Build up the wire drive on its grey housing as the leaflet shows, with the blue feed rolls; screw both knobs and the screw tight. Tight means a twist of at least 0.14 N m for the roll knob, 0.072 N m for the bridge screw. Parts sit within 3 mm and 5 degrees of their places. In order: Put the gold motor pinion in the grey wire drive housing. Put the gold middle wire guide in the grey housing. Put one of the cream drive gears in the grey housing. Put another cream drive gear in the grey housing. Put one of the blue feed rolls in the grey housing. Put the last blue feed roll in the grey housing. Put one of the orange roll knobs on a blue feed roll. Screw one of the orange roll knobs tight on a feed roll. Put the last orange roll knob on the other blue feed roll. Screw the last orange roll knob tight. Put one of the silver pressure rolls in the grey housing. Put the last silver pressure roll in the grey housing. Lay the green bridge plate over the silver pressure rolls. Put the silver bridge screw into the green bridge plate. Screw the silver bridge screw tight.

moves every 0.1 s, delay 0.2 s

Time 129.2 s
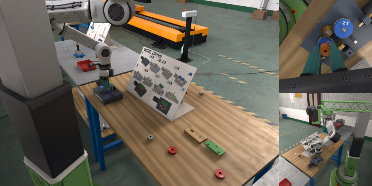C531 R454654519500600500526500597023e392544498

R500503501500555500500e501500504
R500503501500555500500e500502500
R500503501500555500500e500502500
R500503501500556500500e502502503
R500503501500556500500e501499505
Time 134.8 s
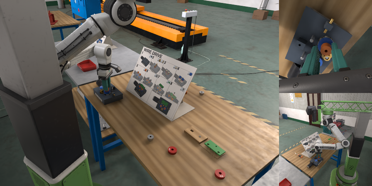C531 R454654519500600502473502404027e408586450

hold
hold
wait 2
R499505501499514500500
R499505501499529500500
R499505501499542501500
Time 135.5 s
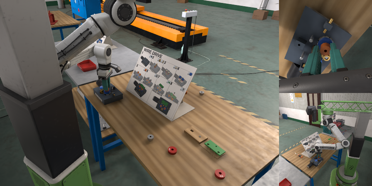C531 R454654519500600501472501404023e406584451

R499505501499551501500
R499505501498555501500
R499505502499555501500
R499505502500555501500
R500505502500555501500
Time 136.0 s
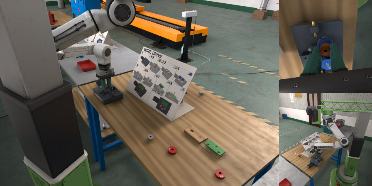C531 R454654519500600500410500456023e395567467

R500504502500556500500
R500504502500556500500
R500504502501555500500
R500504502501555500500e503474541
R500503502500555500500e504485528
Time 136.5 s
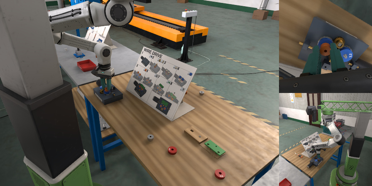C531 R454654519500600500414500551023e391549490

R500503502500555500500e503499509
R500503502500556500500e500504499
R500503501500556500500e500502501
R500503501500555500500e502500506
R500503501500555500500e500498505
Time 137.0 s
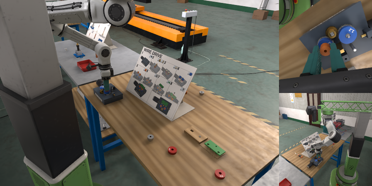C531 R454654519500600500497500600023e392545497

R500503501500555500500e501502502
R500503501500555500500e501503501
R500503501500555500500e501501503
R500503501500556500500e500502500
R500503501500556500500e500503499
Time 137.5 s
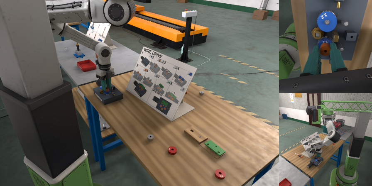C531 R454654519500600500582500558023e392544499

R500503501500555500500e501502502
R500503501500555500500e502496510
R500503501500554500500e506488524
R500503501500545501500
R499503501500533501500
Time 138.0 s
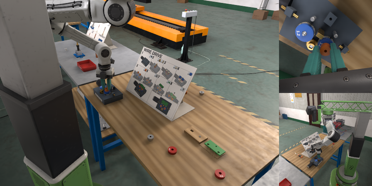C531 R454654519500600500593500463023e393541503

R499503501500519500500
hold
hold
R499503501500501501514
R499503501500501500506
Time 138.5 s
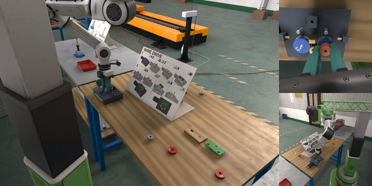C531 R454654519500600500571500430023e396536511

R499503501500501500500e499504497
hold
R501500500500500500500
R500496500500495500500
R500493500500488500500
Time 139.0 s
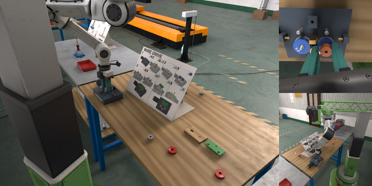C531 R454655519500600500571500429029e396537511

R500494500500479500500
R501498500501470500500e491516471
R500500499501459500500
R500500499500450500500e493532454
R500500500500446500500
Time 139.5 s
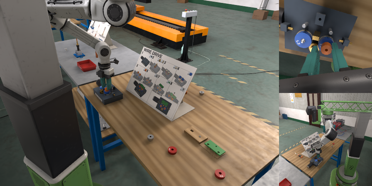C531 R454653519500600500592500460029e392542499

R501500500501446500500e500535454
R500501500501446500500
R500500500500445500500e508537457
R500500500500445500500
R501500500501446501500e515537462
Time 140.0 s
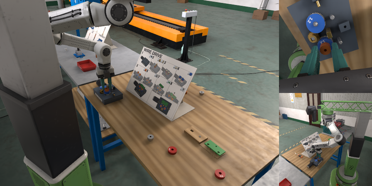C531 R454653519500600500583500556029e392561474

R500500500501446501500
R500500500500445500500e522537465
R500501500500445500500
R501500500500446500500e529537471
R500500500500446500500e522526481
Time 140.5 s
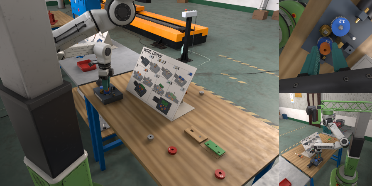C531 R454653519500600500496500600029e403580455

R500500500500445500500e507508494
R500500500500445501500e498499502
R500500500500446501500e499499502
R500500500501446500500e501501499
R500500499501445500500e501501498
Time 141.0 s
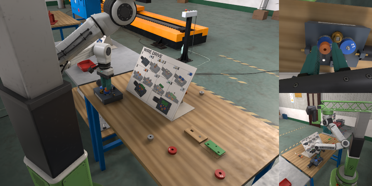C531 R454653519500600500413500550029e408586451

R500500499500445500500e501502499
R500500500500445500500e498497503
R500500500500445500500e497496503
R500500500501446500500e499499500
R501500500501450500500e501501499
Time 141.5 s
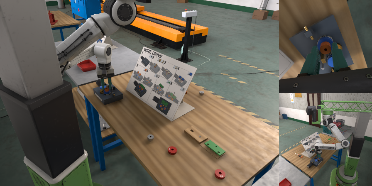C531 R454653519499600500412499453029e408586451

R500500500500457500500e502503498
R500503500500469500500e505506496
R500506500500481500500e503504497
R500506500500491500471
hold
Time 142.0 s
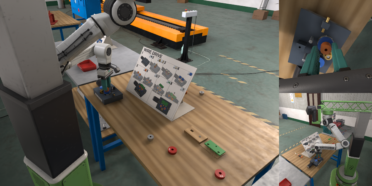C531 R454653519500600500469500405029e409587450

hold
hold
hold
R499506501
hold
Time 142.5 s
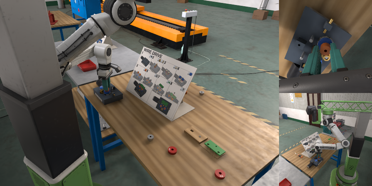C531 R454654519500600501474501404023e409587449

hold
R499506501499514500500
R499506501499529500500
R499506501499542500500
R499506501499551501500
R499506502499555501500
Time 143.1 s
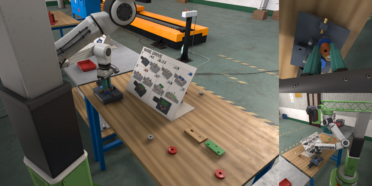C531 R454654519501600501442501418023e403580454

R499506502499556501500
R499505502500555501500
R499505502500555501500
R500505502500555500500
R500504502500555500500
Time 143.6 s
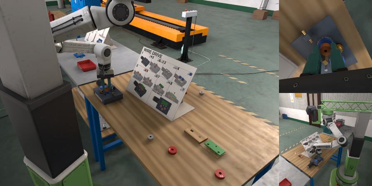C531 R454654519500600500400500504023e393561475

R500504502501556500500
R500504502501556500500
R500504502500555500500e503483531
R500504502500555500500e502496512
R500503502500556500500e501501504
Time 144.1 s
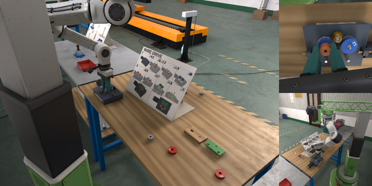C531 R454654519500600500449500586023e392545496

R500503502500556500500e501500505
R500503501500555500500e502500506
R500503501501555500500e501503500
R500503501500555500500e501504500
R500503501500555500500e501502502
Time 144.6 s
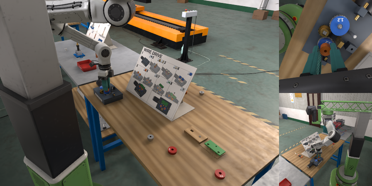C531 R454654519500600500545500590023e392544498

R500503501500556500500e501501503
R500503501500556500500e501503501
R500503501500555500500e501502502
R500503501500555500500e501500504
R500503501500556500500e501498506
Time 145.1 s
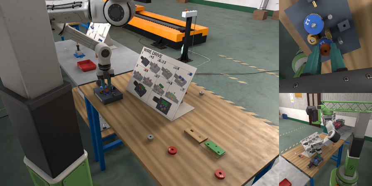C531 R454654519500600500599500511023e392544499

R500503501500554500500e505492518
R499503501500545500500
R499503501500533501500e509487529
R499503501500519501500
hold
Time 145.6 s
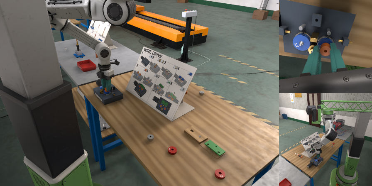C531 R454654519500600500575500434023e395538508

hold
R499503501500501500514
R499503501500501500506
hold
hold
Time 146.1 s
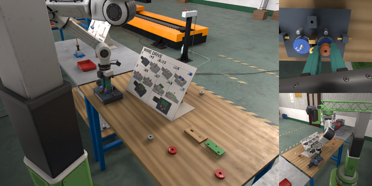C531 R454654519500600500571500429023e396537510

R500500500500500500500
R500496500500495500500
R500493500500488500500
R500494500500479500500e494508479
R501497500500470500500e490516469
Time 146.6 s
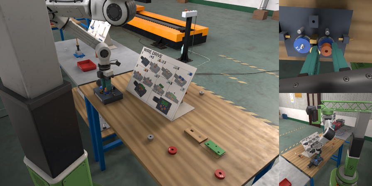C531 R454654519500600500576500435029e395537508

R501500499501459500500
R500500499501450501500e493531455
R500501499500446500500
R500500500500445500500e500534454
R500500500501445500500
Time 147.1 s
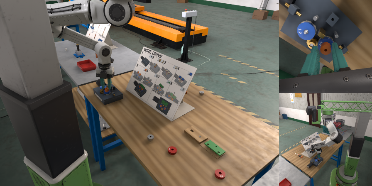C531 R454653519500600500600500508029e391550488

R500500500501446500500e509536457
R501500500500446500500
R501500500500446500500e516537463
R500500500500446501500
R500500500500445501500e523538466
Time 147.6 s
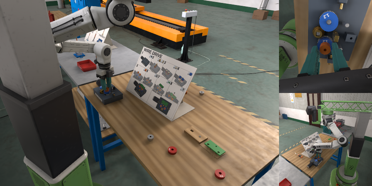C531 R454653519500600500546500589029e396569465

R500501500501445501500
R500500500501445500500
R500500500500446500500e518521484
R500500500500446500500e507509495
R500500500500446500500e502502499
